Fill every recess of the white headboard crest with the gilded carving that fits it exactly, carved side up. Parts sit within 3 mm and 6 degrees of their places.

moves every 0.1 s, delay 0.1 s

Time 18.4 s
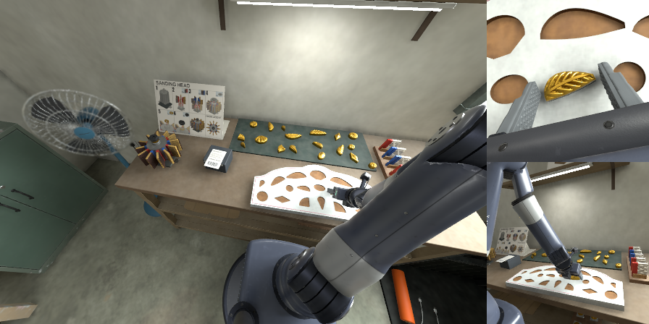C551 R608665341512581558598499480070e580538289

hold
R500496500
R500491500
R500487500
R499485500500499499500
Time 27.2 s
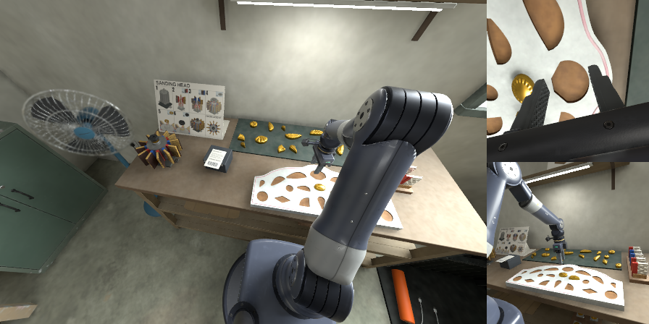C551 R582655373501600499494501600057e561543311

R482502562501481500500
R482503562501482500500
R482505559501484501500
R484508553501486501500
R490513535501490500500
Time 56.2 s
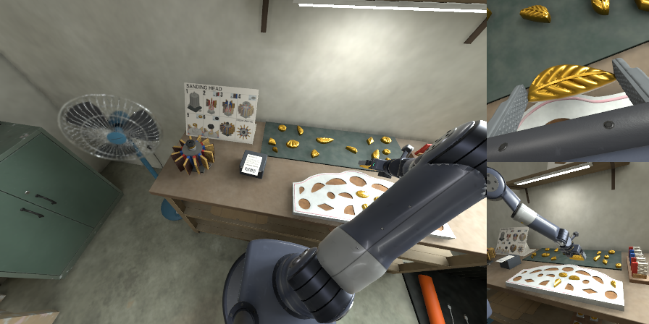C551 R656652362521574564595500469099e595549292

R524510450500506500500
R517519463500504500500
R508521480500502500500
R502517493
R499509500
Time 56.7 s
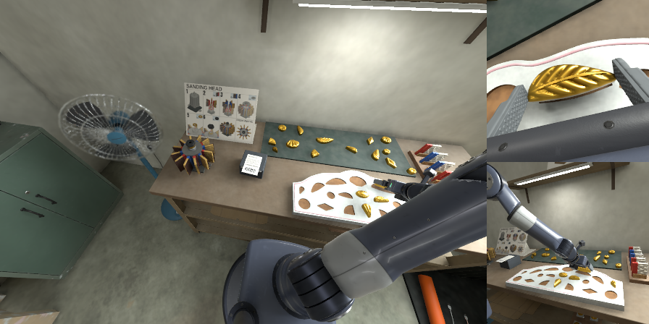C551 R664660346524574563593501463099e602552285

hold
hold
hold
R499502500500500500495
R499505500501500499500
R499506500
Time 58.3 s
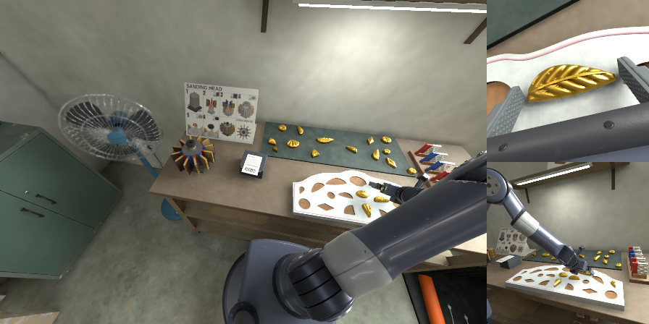C551 R664665346525574563593500463110e604555287

hold
R499496500
R499491500
R500486500
R498484502
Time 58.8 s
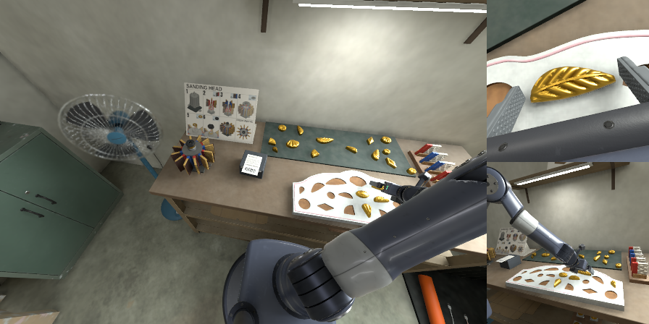C551 R664663346525574563593500463110e603554286

R493481514499499500500
R485479529498497500500
R478485545497496500500
R474492555496495500500
R471497559496495501500
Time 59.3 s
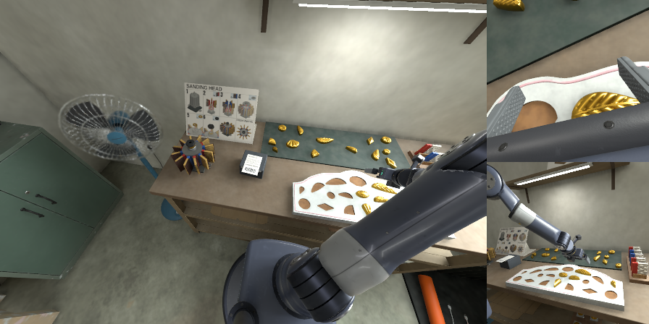C551 R655654364521577561595499468110e595550294

R471498558496495501500
R471499558496494501500
R471500559496493501500
R471500559496494501500
R471500558496494501500
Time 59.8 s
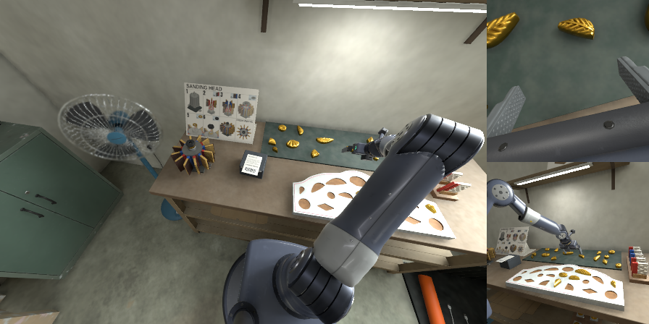C551 R641654393514581556598499478110e589555307

R471500558496494501500
R472501556497494501500
R472503555497495501500
R474506551498496501500
R483511535499497501500
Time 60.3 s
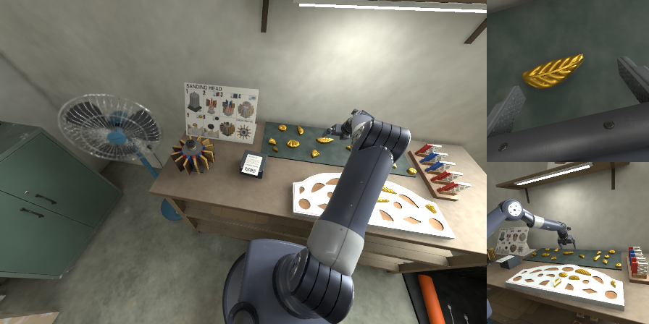C551 R625656427506586551599499489110e583576328

R492514517500498501500
R498509504500499500500
hold
R500499499
hold
hold
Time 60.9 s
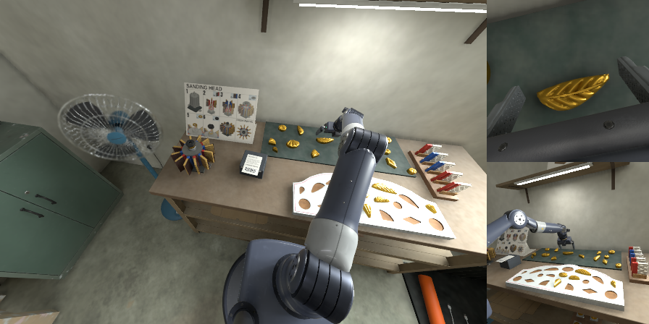C551 R622661431505586550600500491110e582582331

hold
hold
R500499498
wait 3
R499505498
R498510497
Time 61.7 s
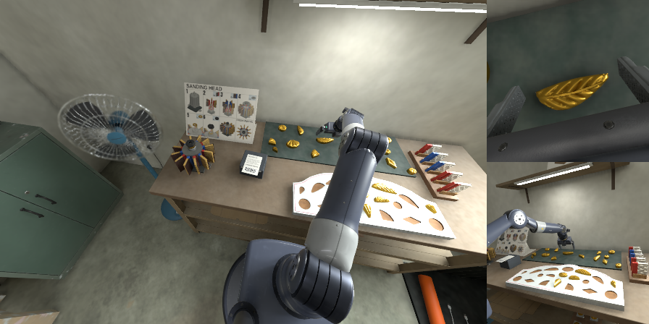C551 R623661431505586550600500491110e582582331

R498513497
R499513498500500500497
R500511499
R500507499501500500497
R500503499
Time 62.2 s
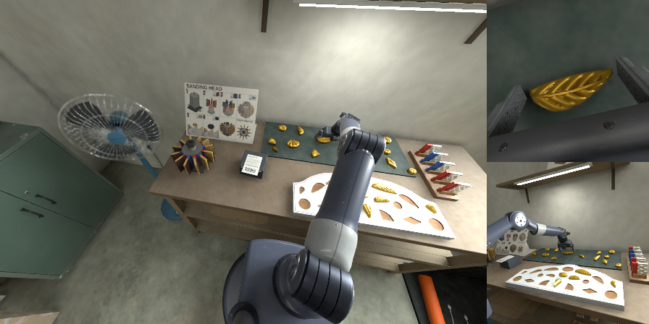C551 R622667430505587550600500491107e583585332

R500501499500501500497
hold
R499500499500500500497
hold
R500500499500500500497
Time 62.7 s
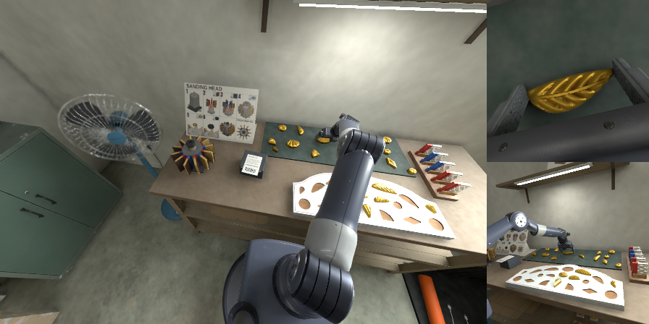C551 R622669430505586550600500490099e583585332

R500499499
R500494499
R500488499
R500483499
R500480498499498499500
R498475491495488494500
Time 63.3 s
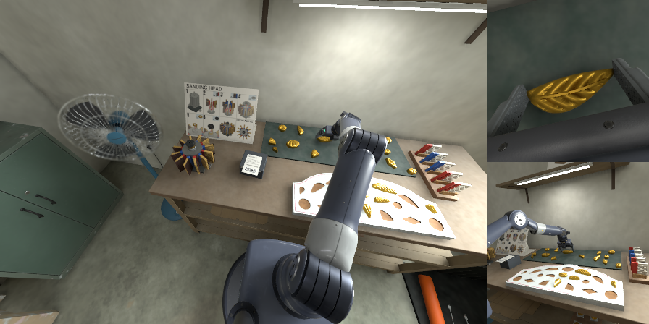C551 R622664430505586550600500491099e582582331

R497472481491476488500
R495478470488469486500
R495488462486465485500
R495493461485462486500
R495494462484461488500
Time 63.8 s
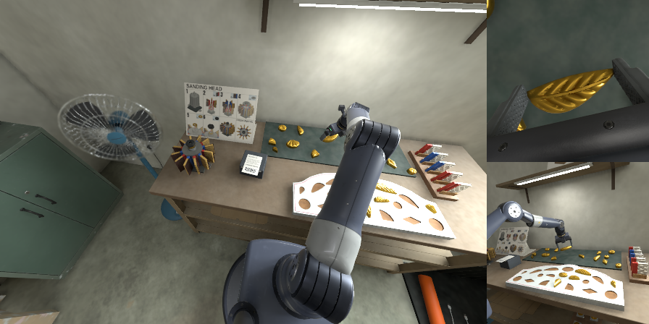C551 R620653417505594534588480542099e580569326

R495496463484460490500
R495497464485460492500
R495499465485460494500
R495499466485460496500
R495499467485459498500
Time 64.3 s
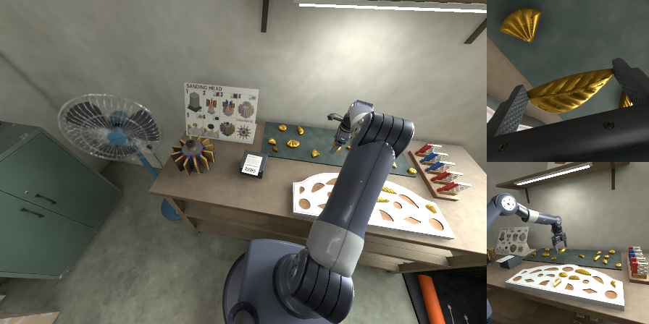C551 R617652398504599510531490594099e578563322

R495499467486459500500
R495500466486459502500
R496499467485461504500
R495499466485460506500
R495500466486460508500
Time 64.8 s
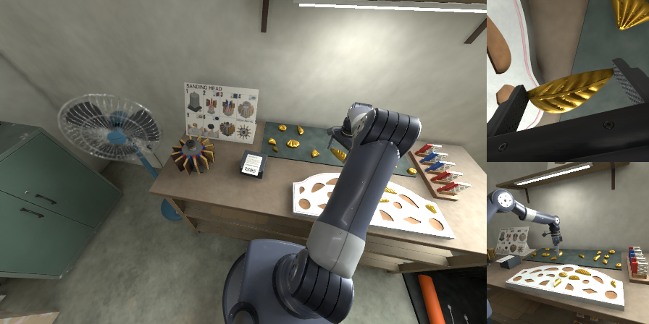C551 R615652380503599485456515589099e577560320

R495499464486461510500
R495499463486462512500
R494500460486462514500
R494503460486463515500
R495512466487467516500
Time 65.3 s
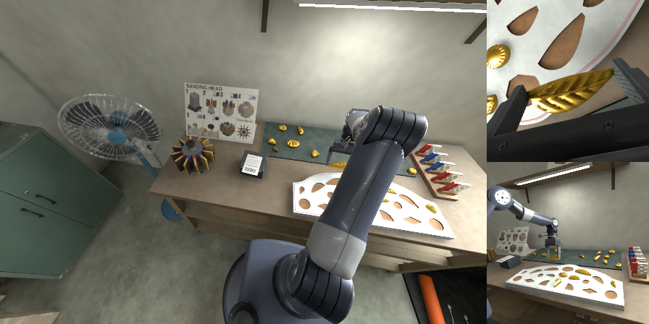C551 R612652362502593464409517538099e576557318

R497520475489472515500
R498521486493483509500
R499517494
R500509499
R500502499
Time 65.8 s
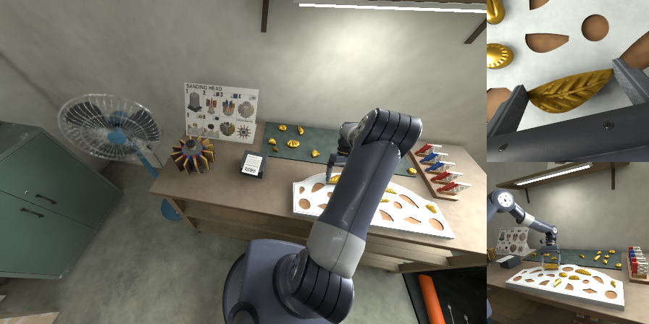C551 R611662351502586450400500497099e578561321

hold
hold
R500502499500500500495
R500505499
R500506499
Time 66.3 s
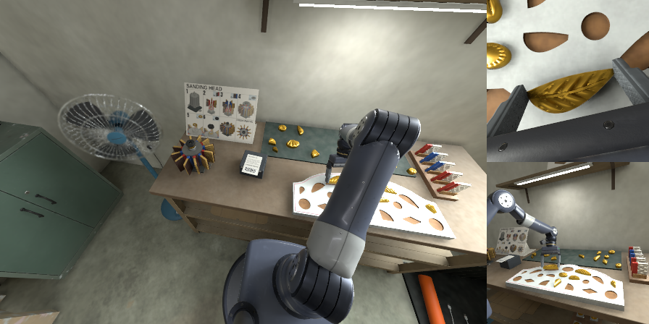C551 R611663351502586450400500497099e578562321

R500505499501500500500
R500505499
R500505499
R500504499
hold
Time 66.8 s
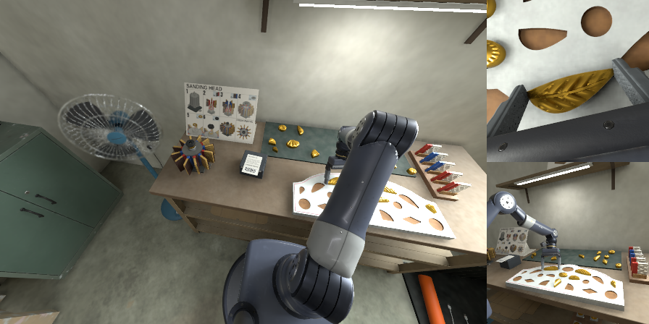C551 R611666351502587450400500497099e578563322

hold
R500501499500500500511
hold
hold
hold
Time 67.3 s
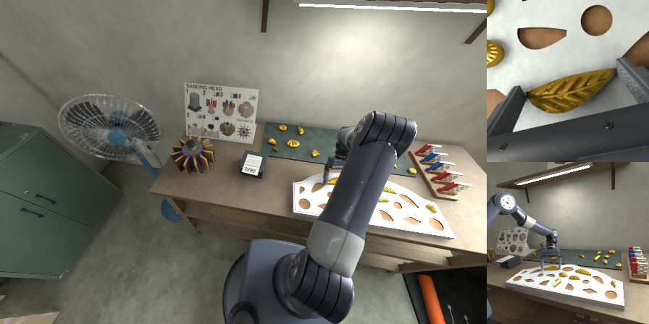C551 R611666351502587450400500497110e578563322

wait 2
R499495499
R499490499
R500486499
R499483500501499500500
R493475506503497502500
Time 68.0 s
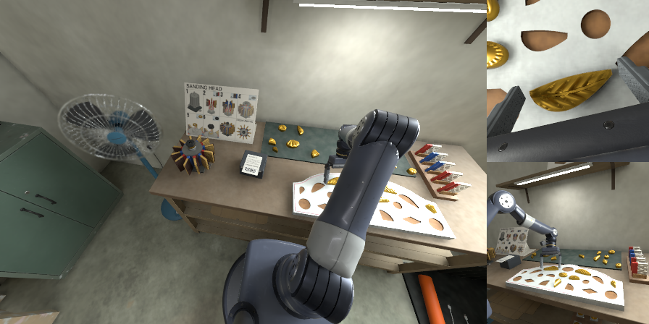C551 R611663351502587450400500497110e578561321

R484470513504494504500
R470478526507491505500
R457491538509489505460
R452498543509487505460
R450499544510486506460
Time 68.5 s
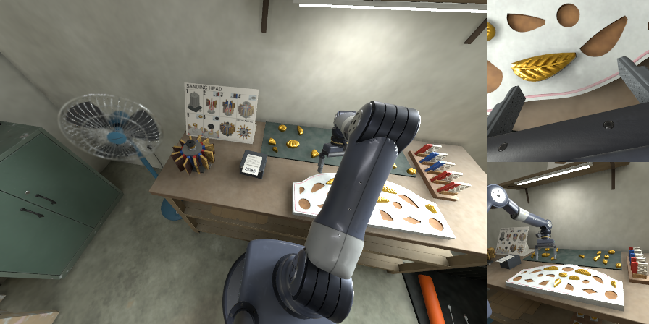C551 R599652362502591460401495484107e569555320

R450500544511485506460
R451500543512485506460
R450500544512484505460
R451500544511485504465
R451500544511485503500
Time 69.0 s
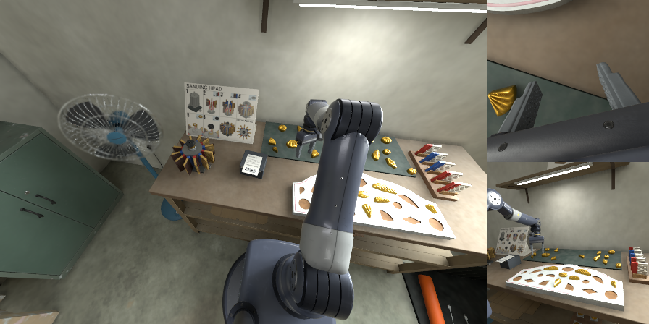C551 R569652389502598481413492452058e554558327

R452502544511485503500
R455508540510487502500
R461516534509489501500
R478521520507492501500
R494522506504495501500
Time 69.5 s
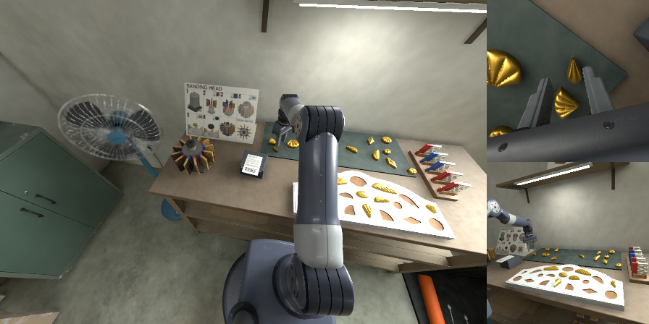C551 R545657410501600498427499432036e544567333

R502514500
hold
R501499499501500500500
hold
hold
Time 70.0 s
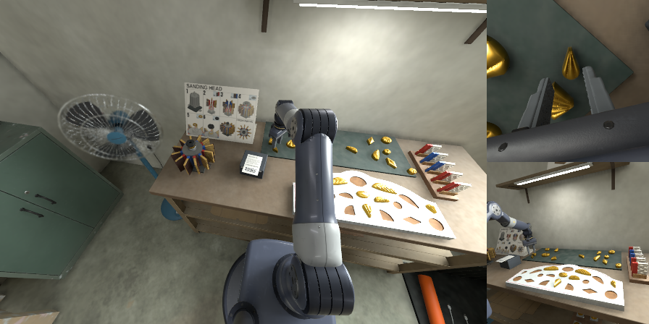C551 R545662411500600500429500430036e544568334

R500505498500499500500
R499511496500498500497
R500514497
R500513498500500500497
R501510499
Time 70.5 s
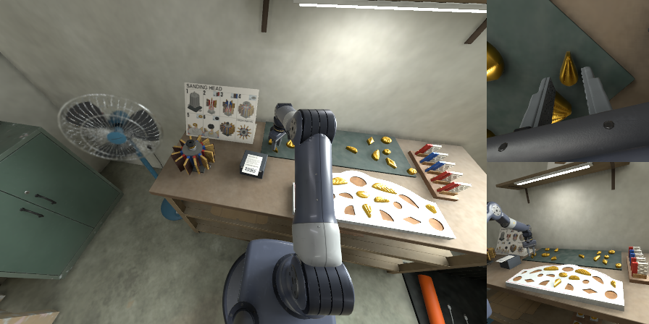C551 R545667410500600500430501428030e544569335

R500507499500500500497
R501504499
R500502499501500500497
hold
R500499499500500500497
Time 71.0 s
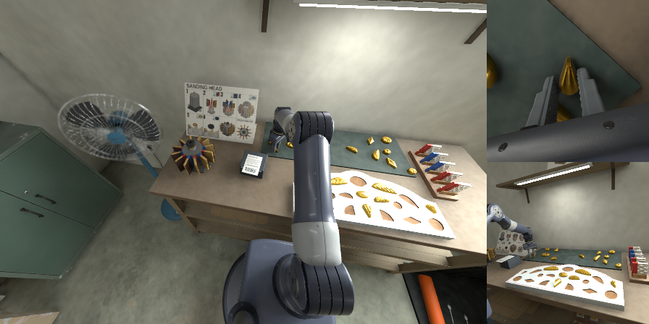C551 R545670410501600501430501428024e544570336

hold
R501499499500500500497
hold
hold
R501499500500500500497
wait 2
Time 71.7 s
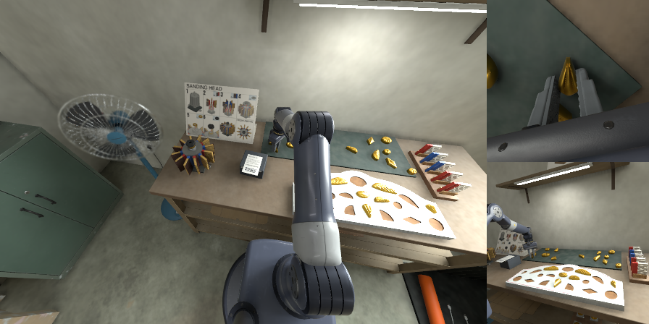C551 R545670410501600500430501428022e544571336

hold
R501494498
R501488498
R500483499
R501481497500501501500
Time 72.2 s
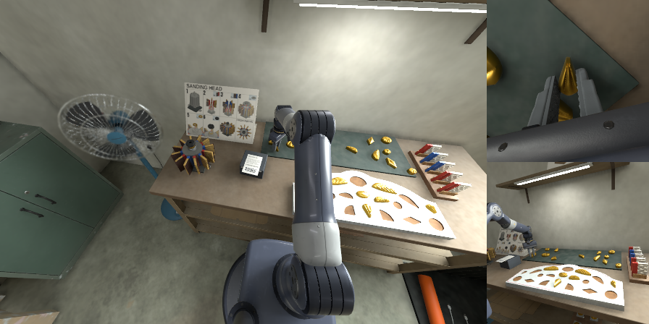C551 R545666410501600500430501429022e544569335

R505477486500506500500
R510476472500513500500
R515481457500519500500
R519489447500522500500
R521493442500525500500
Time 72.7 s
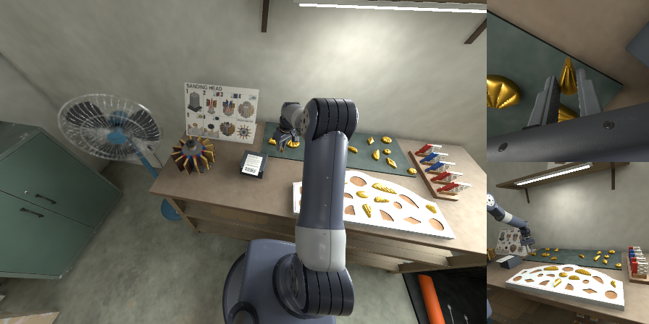C551 R551656393501600501414501449022e546552322

R521495440500528500500
R521496439499529500500
R521497439499529500500
R521498440499527500500
R521500440499526500500
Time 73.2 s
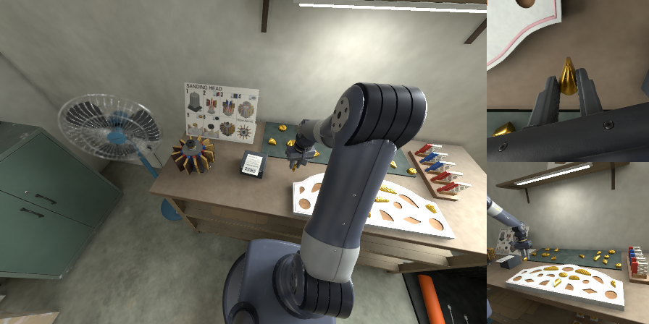C551 R562655361501600500400501500022e551536302

R518509448500522500500
R514518461500517500500
R507519480499509500500
R503516493499503500500
R501509499
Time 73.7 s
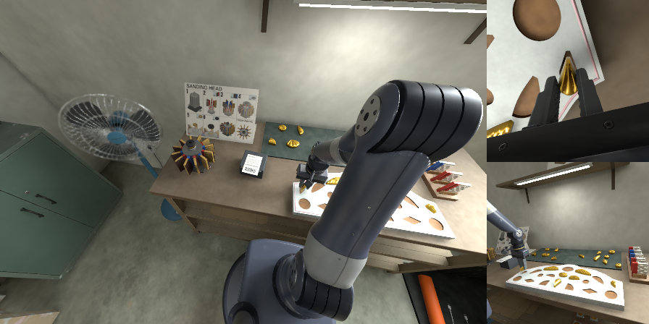C551 R568662344500600500403500525022e554534297

hold
hold
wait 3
R499500500
hold
hold
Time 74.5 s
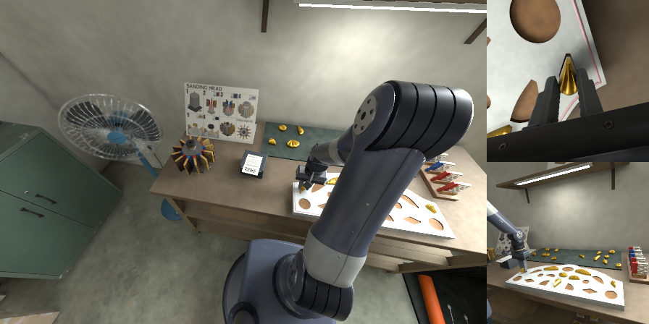C551 R568663344500600500403500525022e555535299

hold
R501502499500500500495
R501505499
R500506500
R500506500
R500506499
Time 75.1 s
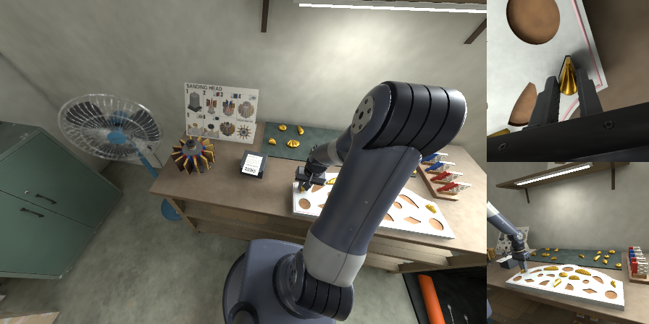C551 R568666345500600500403500525021e555536301

R500506499
hold
hold
R500501500500500500511
hold
hold
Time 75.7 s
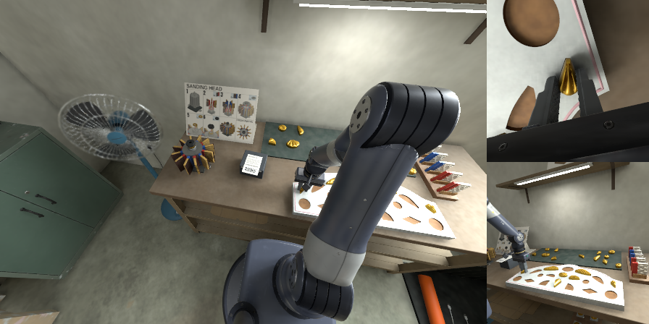C551 R568667345500600500403501525028e556537303

hold
hold
hold
R500495499
R500489499
R501484499
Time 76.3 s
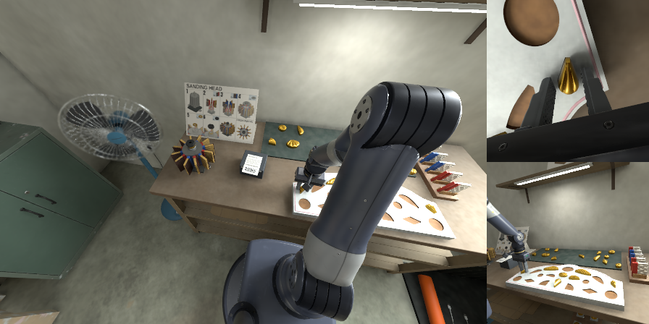C551 R568665344500600500403500525032e555536301

R501480502501498500500
R500478516503488499500
R498479531505477497500
R498485546506469496500
R498493554507464494533
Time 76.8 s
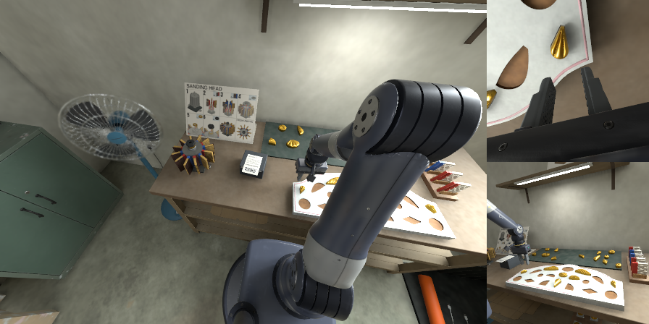C551 R568656354503600505400503502032e553533297

R498498557508460492500
R497498554507460491500
R497498553507459490500
R498499551507459488500
R498499549507459486500
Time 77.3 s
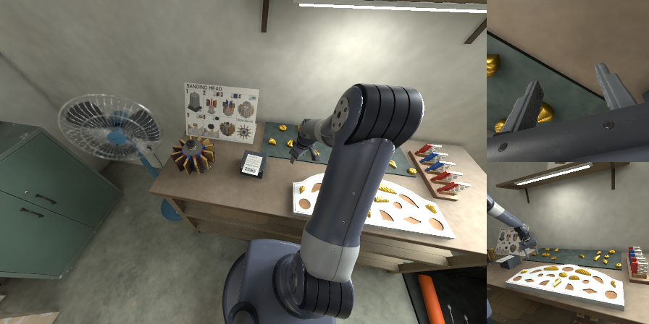C551 R566654387509597524433524430065e551541310

R498499548506460485500
R498500548505460483500
R498500549505460481500
R498500548504461480500
R498499549504462479500
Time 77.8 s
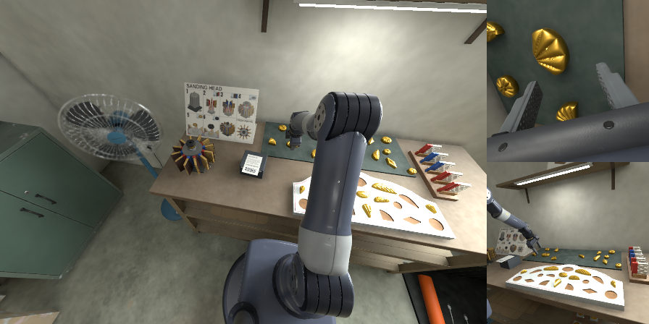C551 R565654413516590541508540409065e549551322

R498500551503463478500
R498500551503464477500
R498501553502465476500
R497501554502468476500
R497503554502471477500
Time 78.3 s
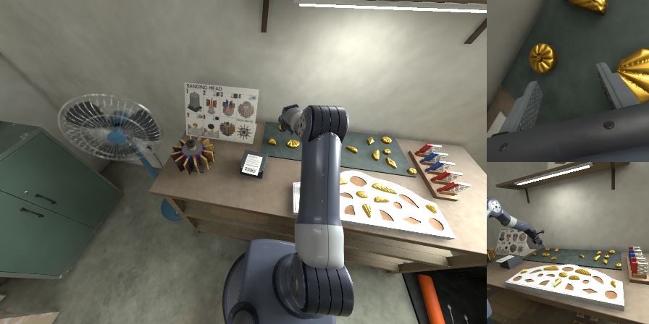C551 R564655439520582554571526435065e547564332

R498505550502475478500
R500511533501482484500
R500514516501489490500
R501509505501495495500
hold
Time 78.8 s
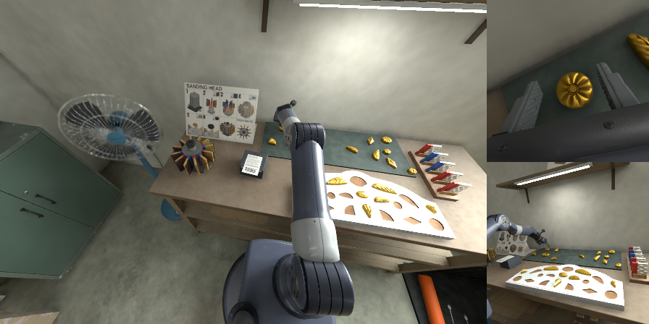C551 R563660458523574563594500465065e546585342

hold
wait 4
R501499498
hold
hold
hold
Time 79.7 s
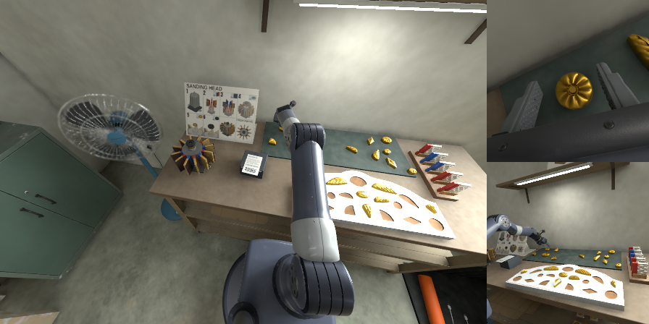C551 R563660458523574563594500465065e546585342

R500505499500499500497
R499511499
R500514498500500500497
R500512499
R500509499501500500497
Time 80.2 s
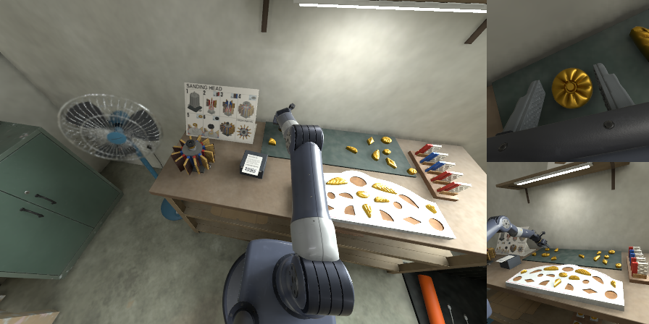C551 R563665457523574563594500465059e546587343

R500507499
R501505499500500500497
R501502499
R501500499500500500497
R500499499
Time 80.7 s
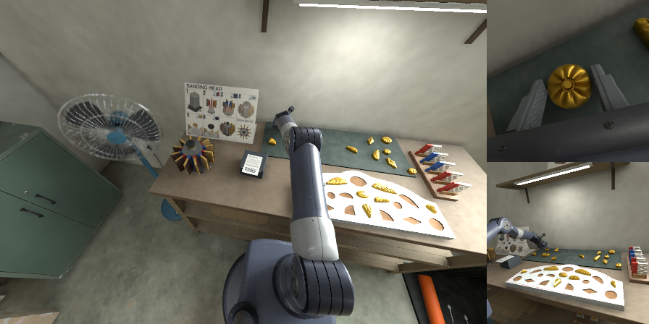C551 R563668457523574563594500465050e546590343

R500499499500500500497
hold
R500498499500500500497
R500493499
R501487499
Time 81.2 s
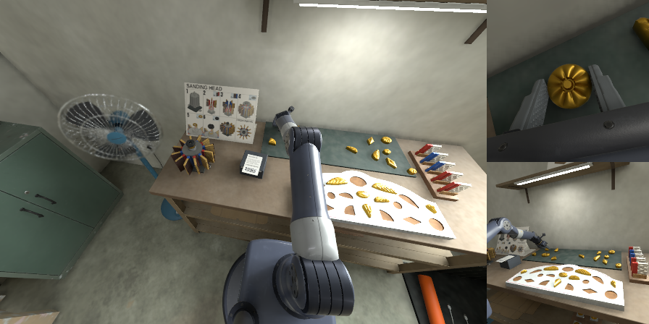C551 R562667457523574563594500465049e546589343

R501483499
R501481496500501500500
R501479484499505502500
R501477470497510504500
R502483455495515505500
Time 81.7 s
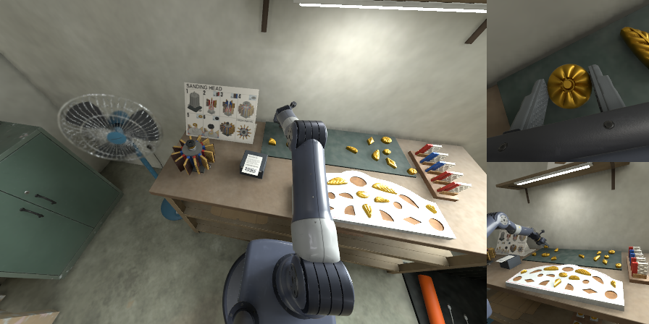C551 R563659453525575561592502460049e546582341

R503491442494518506500
R504496435494522506500
R504497433494525505500
R504497431494527505500
R504497430494529504500
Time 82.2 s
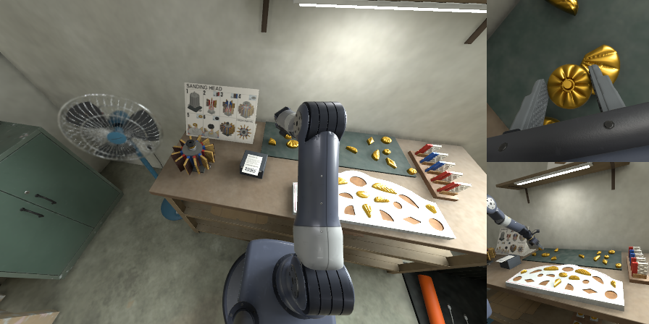C551 R564654418538584539566505425049e542556326

R505498431494530503500
R504498431495531501500
R504498431495532499500
R504498431496532498500
R504499431497531497500
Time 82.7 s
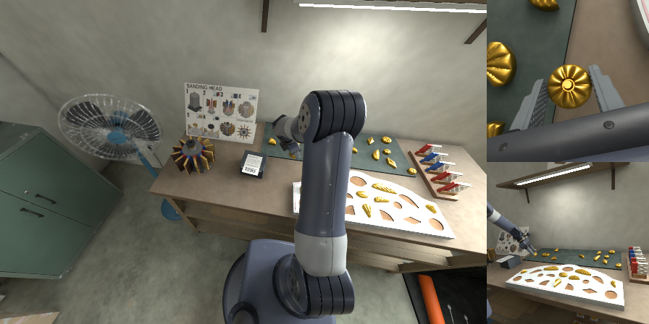C551 R566654381550587507515500401049e540545315

R504499430497530495500
R503499431497529494500
R503499430497528493500
R504500430498525492500
R504503433498523491500
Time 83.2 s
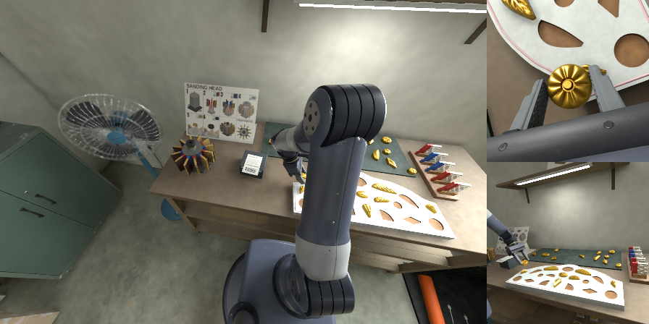C551 R568654344555580477464498407049e539539307

R503510443498519492500
R502517457499515494500
R501519475499509496500
R501516491
R500509498
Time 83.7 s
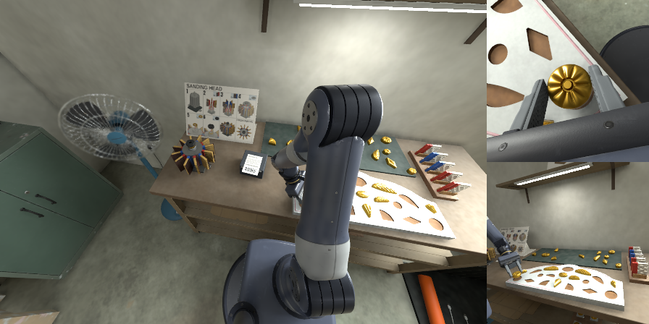C551 R569661326556574464444501417049e538542311

R500503500
hold
hold
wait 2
R501502499500500500495
R501504499
